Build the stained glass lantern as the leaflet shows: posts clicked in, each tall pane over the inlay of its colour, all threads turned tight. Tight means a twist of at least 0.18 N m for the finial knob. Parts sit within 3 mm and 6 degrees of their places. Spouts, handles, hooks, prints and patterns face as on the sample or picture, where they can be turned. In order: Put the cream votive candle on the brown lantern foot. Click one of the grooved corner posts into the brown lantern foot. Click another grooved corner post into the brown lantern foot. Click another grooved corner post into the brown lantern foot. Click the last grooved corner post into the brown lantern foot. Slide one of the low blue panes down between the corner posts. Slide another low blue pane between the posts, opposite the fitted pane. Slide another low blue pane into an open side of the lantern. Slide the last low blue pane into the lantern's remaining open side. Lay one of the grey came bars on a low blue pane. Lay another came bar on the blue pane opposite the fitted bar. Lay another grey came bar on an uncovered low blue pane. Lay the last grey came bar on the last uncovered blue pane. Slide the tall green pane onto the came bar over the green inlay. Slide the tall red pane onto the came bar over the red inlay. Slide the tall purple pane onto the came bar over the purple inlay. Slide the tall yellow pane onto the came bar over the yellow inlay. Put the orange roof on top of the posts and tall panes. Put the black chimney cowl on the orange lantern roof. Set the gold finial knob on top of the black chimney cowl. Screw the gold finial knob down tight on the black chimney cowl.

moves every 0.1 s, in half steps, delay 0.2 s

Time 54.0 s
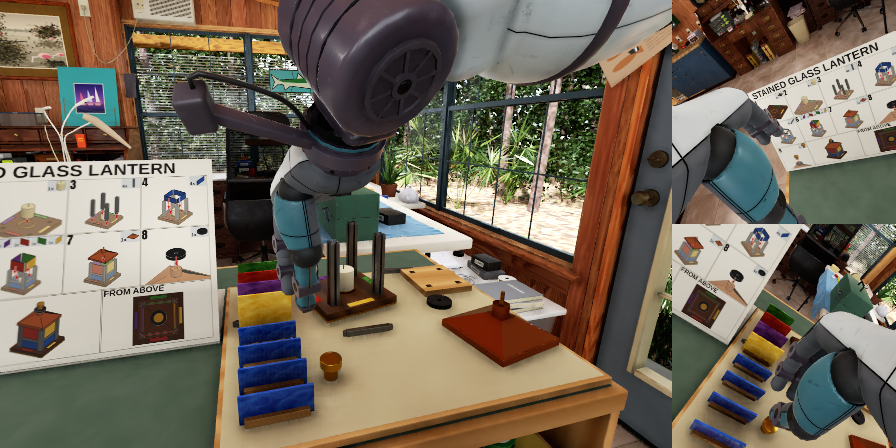C515 R490541336498600507475493597013t521541653i534575655m509575655e604449332 L409491314500600499557499418119t522514652i530370654m506370654e378490202

R490536481e468530526
R492536484498502501500e474532525
R494532489e481544528 L500500500
R497530495e486534521
R498526496e488516511
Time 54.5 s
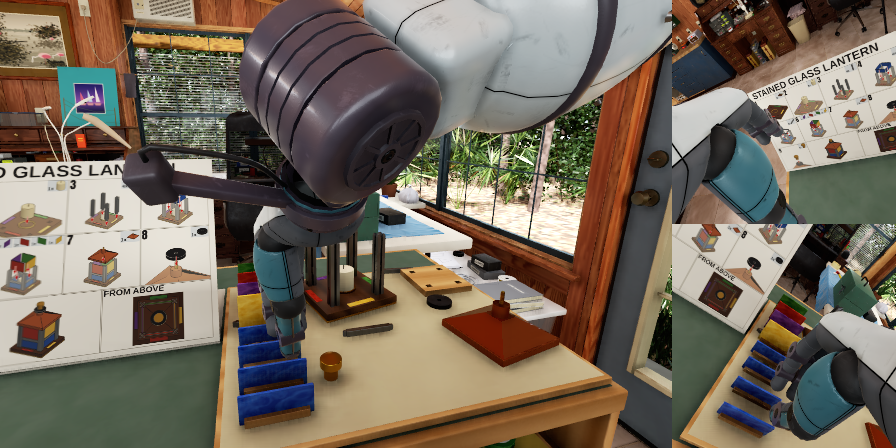C515 R487550330498600507477493597013t521541653i534575655m509575655e595457339 L409491314500600499557499418119t522514652i530370654m506370654e378490202

R500522496500500500500e488510506
R501518497
hold
hold
R500500500
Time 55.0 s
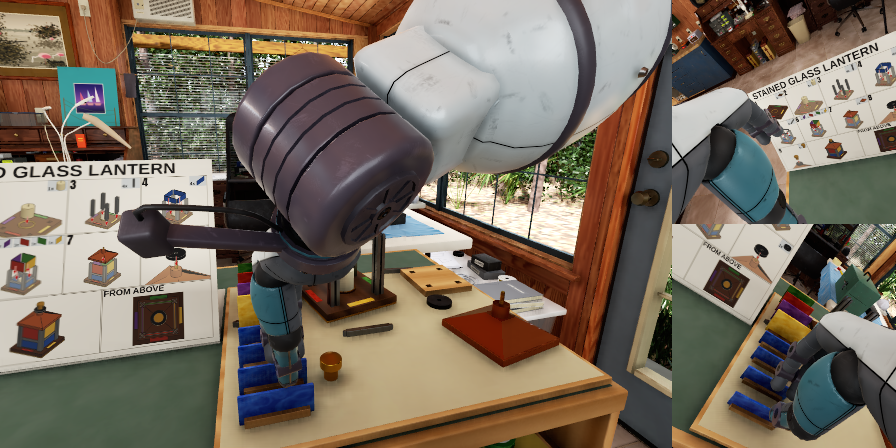C515 R487556329498600507478493597013t521541653i534575655m509575655e592462342 L409491314500600499557499418119t522514652i530370654m506370654e378490202

hold
R500502500
R500510500e494514505
R500520500e494530514
R500528500e492542520
R501530502t500502500i500497500m500498500e490538516
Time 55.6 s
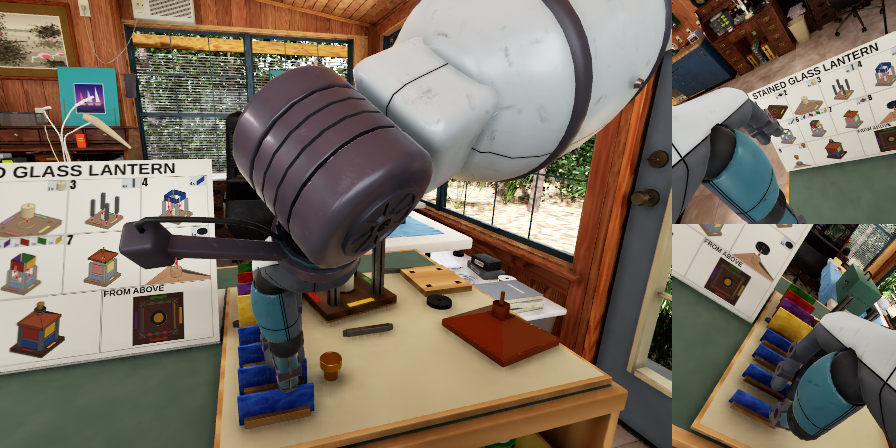C515 R487558329498600507478493597013t521541653i534575655m509575655e592463343 L409491314500600499557499418119t522514652i530370654m506370654e378490202

R500526500t500505500i500493500m500494500e492524511
R500518500t500505500
R500510500t500505500i500493499m500494499
Rt500504500i500494499m500494499
Rt500504500
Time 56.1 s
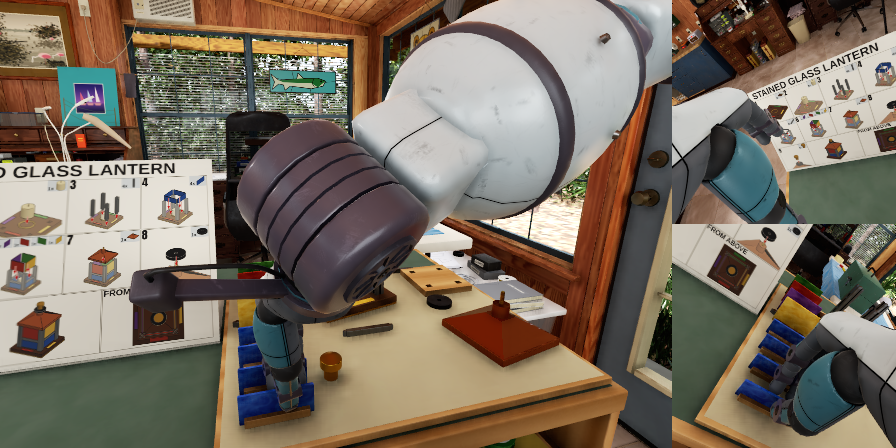C515 R487565329498600506478493597003t521546653i534569655m509570655e590471347 L409491314500600499557499418119t522514652i530370654m506370654e378490202

Rt500506498m500498499
Rt501513495i498495498m500496497
Rt502518493i498493497m499493496
R500496500
R500480500t502517494i498491496m499492496
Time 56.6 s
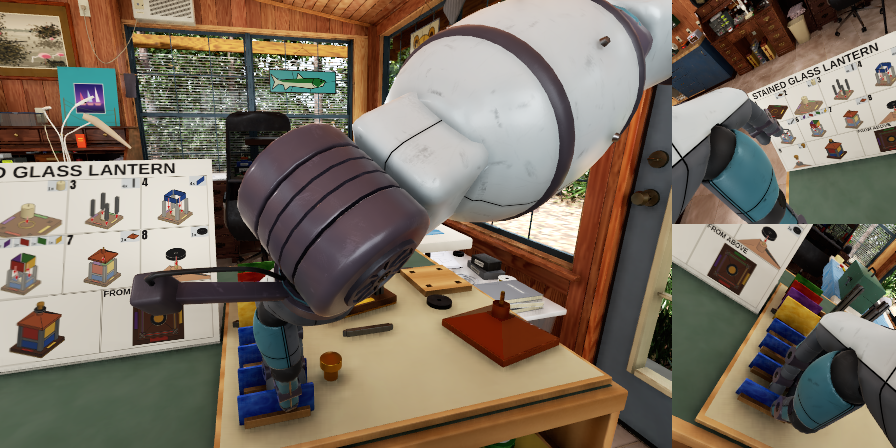C515 R487565329498600506478493597000t521548653i534566655m509567654e590471347 L409491314500600499557499418119t522514652i530370654m506370654e378490202

R501462502
R506440511500498500500
R510428524500496500500e554480483
R519428544500492500500e572494483
R524436564500490500500e586506484
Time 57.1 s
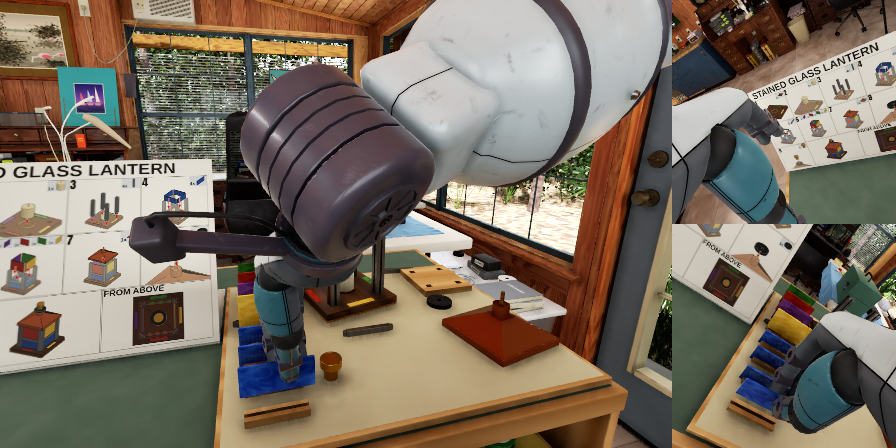C515 R487555331498600507476493597000t521548653i533566654m509567654e594467345 L409491314500600499557499418119t522514652i530370654m506370654e378490202

R529446577500492500500e587516486
R532454583500492500500e581526487
R534464586500490500500e577530487
R535468588500490500500e570532488
R535472588501492502500e562532488
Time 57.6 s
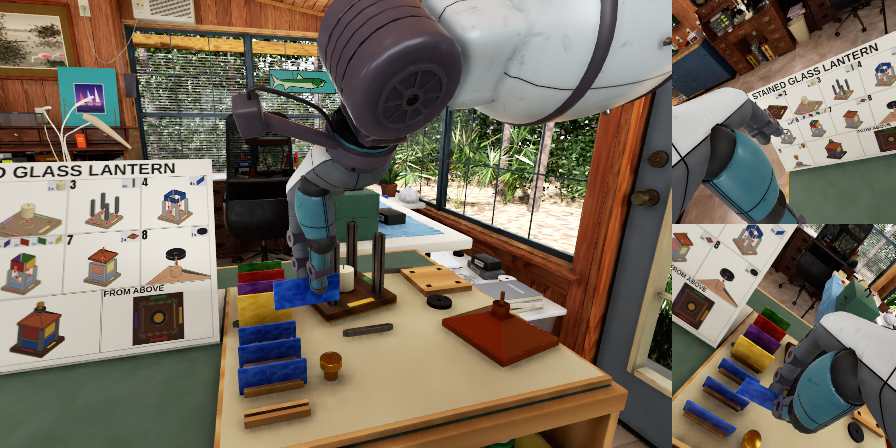C515 R495540349498600506468494595000t521548653i533566654m509567654e615470340 L409491314500600499557499418119t522514652i530370654m506370654e378491202

R535474588501492502500e553532488
R535476588502492499500e545528490
R535476588502492499500
R533476584501492502500
R530480579501492502500
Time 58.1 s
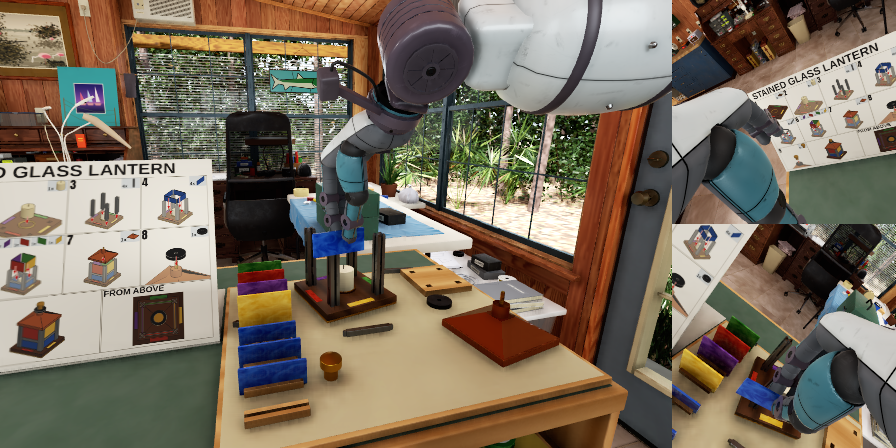C515 R504533371498600506461494592000t521548653i533566654m509567654e631478337 L409491314500600499557499418119t522514652i530370654m506370654e378491202

R523494560501494502500
R515508542502496499500
R508510520502498499500
hold
hold
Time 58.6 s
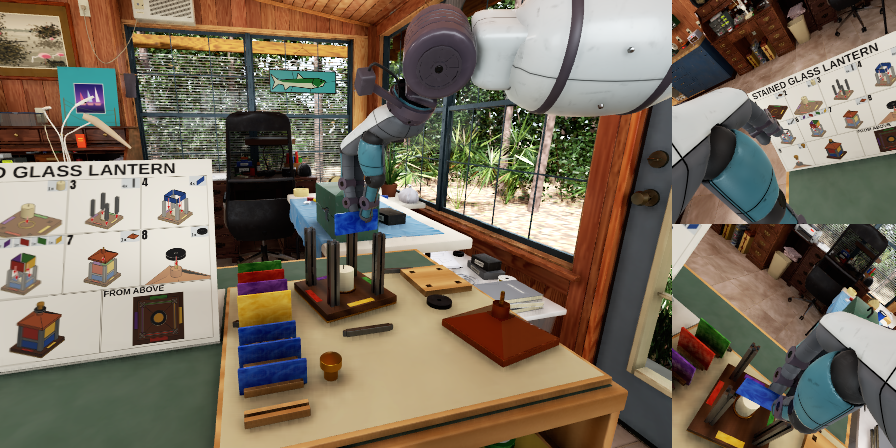C515 R511531390497600506455494589000t521548653i533566654m509567654e637482336 L409491315500600499557499418119t522514652i530370654m506370654e378491202

hold
R499502498503500501500
R501506497504498503500
R501508497
R500508500
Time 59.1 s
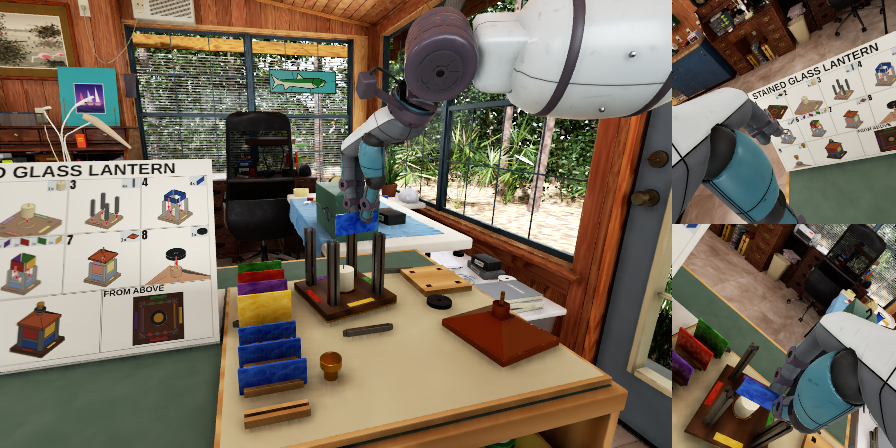C515 R511531390496600507455492589000t521548653i533566654m509567654e637483336 L409491314500600499557499418119t522514652i530370654m506370654e378490202

R499508503
R498512505
R499512503
R502512499
hold
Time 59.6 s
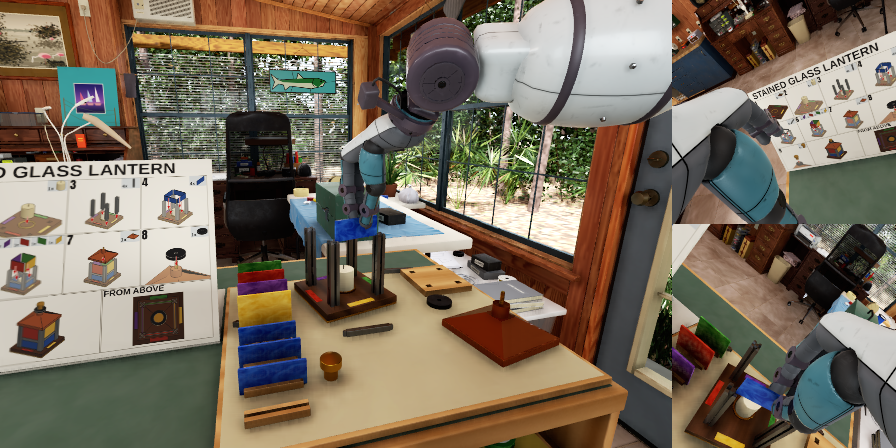C515 R511534390496600508454491589000t521548653i533566654m509567654e638484336 L409491314500600499557499418119t522514652i530370654m506370654e378490202

hold
hold
R500522500e500514504
R500542500
R500556500
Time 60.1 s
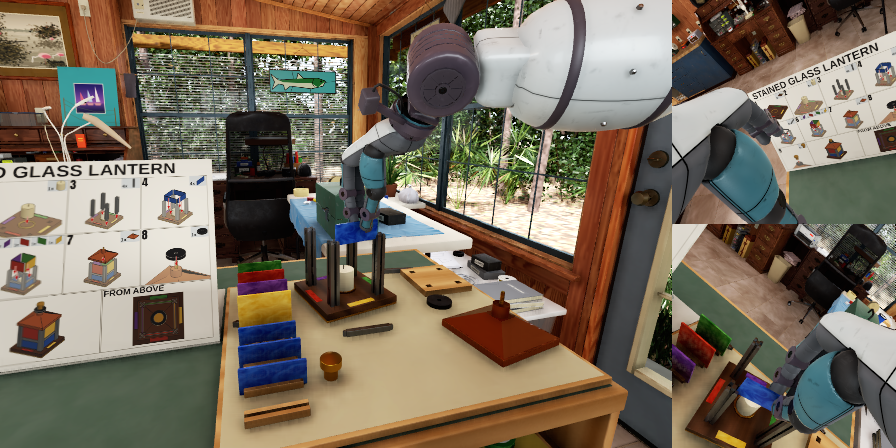C515 R511535390496600508454491589000t521548653i533566654m509567654e638484336 L409491314500600499557499418119t522514652i530370654m506370654e378490202

R500556500
R500558500
R500558500
R499556498
R500548500e501522506
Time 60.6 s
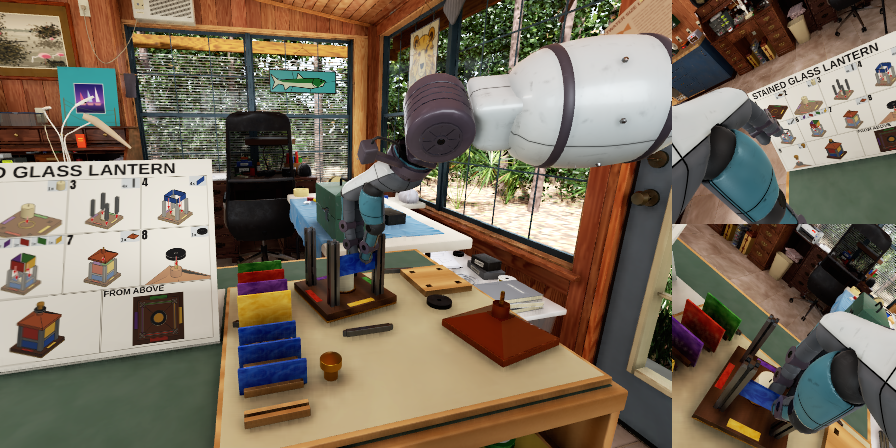C515 R511548390496600508454491589000t521548653i533566654m509567654e638489337 L409491314500600499557499418119t522514652i530370654m506370654e378490202

R500538500
R500526500t502513496i499494498m500494498
R500512500t501504499i500498499m500498499
Rt500499500i500501500m500501500
hold
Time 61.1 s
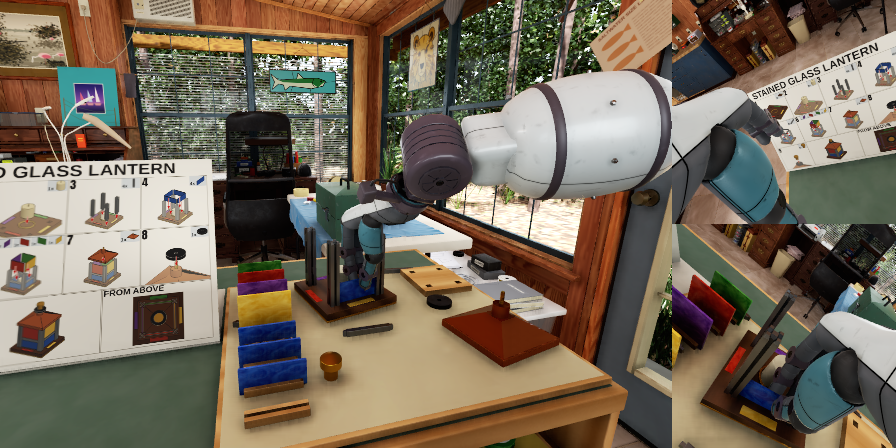C515 R511561390496600508454491589000t521548653i534566654m509567654e638493339 L409491315500600499557499418119t522514652i530370654m506370654e378490202

Rt500499500i499501500m500501500
Rm500501500
R500500500t500499500i500502500m500502500
hold
Rt500499500
hold
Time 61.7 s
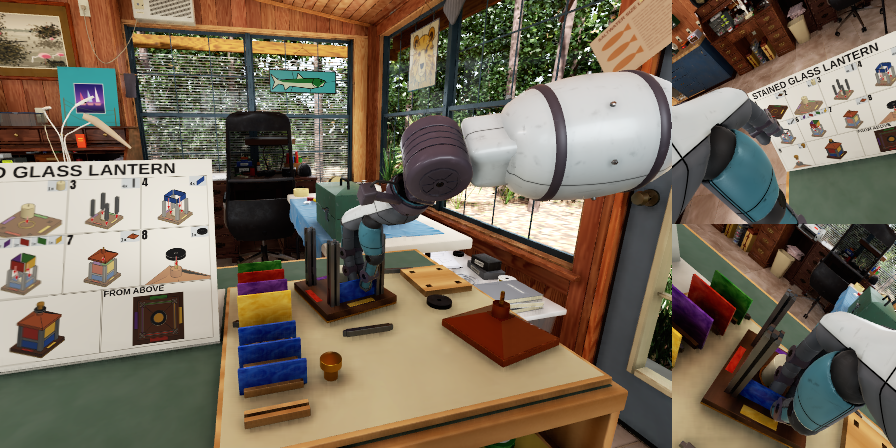C515 R511561390496600508454491589002t521546653i533568655m509569654e638493339 L409491314500600499557499418119t522514652i530370654m506370654e378490202

Rt500501500
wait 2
R500478500
R500454500
R500438500
R499432498t500499500i500501500m500501500
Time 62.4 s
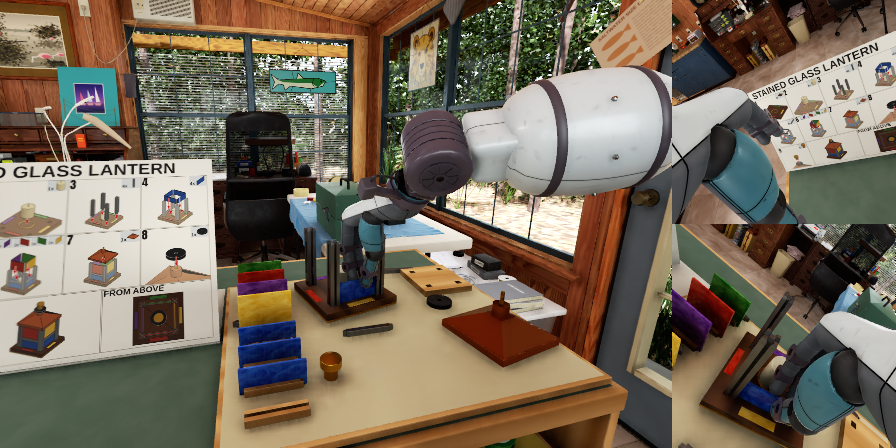C515 R511558390495600507455491589003t521546653i533570655m509570654e638493338 L409491315500600499557499418119t522514652i530370654m506370654e378490202

R499428498
R499430498t500498500i500502500m500501500
R492430489499502498500t500496500i500505500m500504500e492478497
R482434471499506498500t500496500
R469462442500508500500
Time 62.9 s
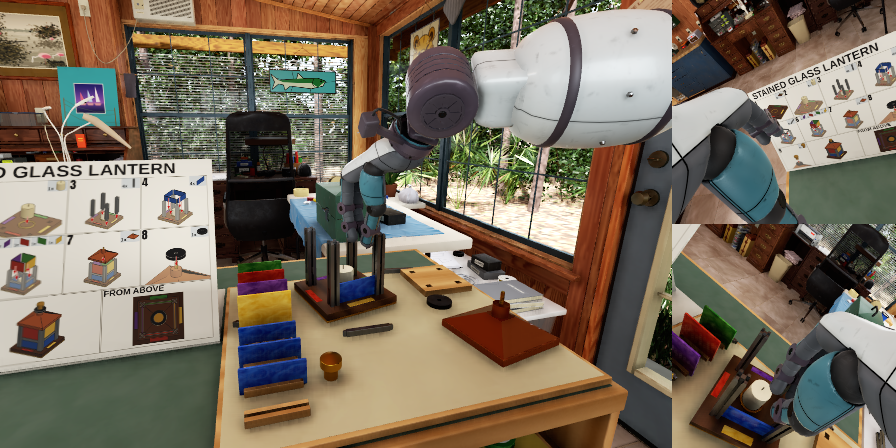C515 R511539389496600508455491589006t521545653i533571655m509571654e639486336 L409491314500600499557499418119t522514652i530370654m506370654e378490202

R455492418500510500500
R452518408499512498500
R451528411499512498500e443468516
R452534412499510498500e435472518
R452536412497510499500e428470517
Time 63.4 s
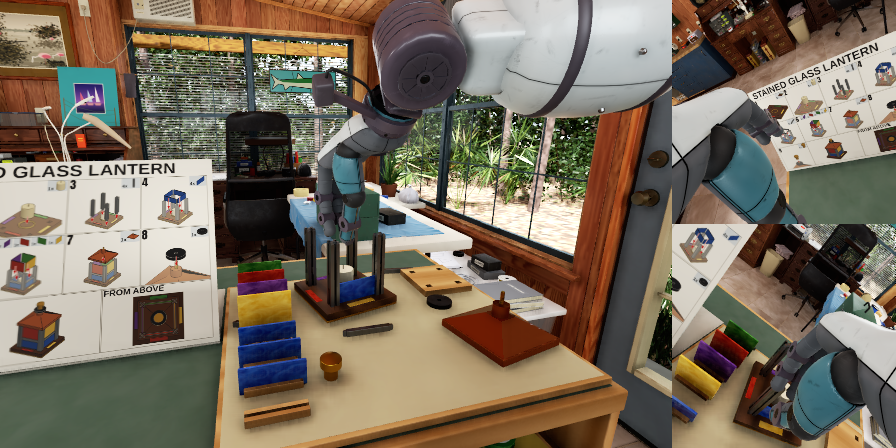C515 R501534370497600508463492592013t521541653i533575655m509575654e630477338 L409491314500600499557499418119t522514652i530370654m506370654e378490202

R453538414498512501500e420468515
R456544415500512500500e414472516
R460554424499510498500e412482517
R465560437497510499500e416492517
R477558460497508499500e438502515
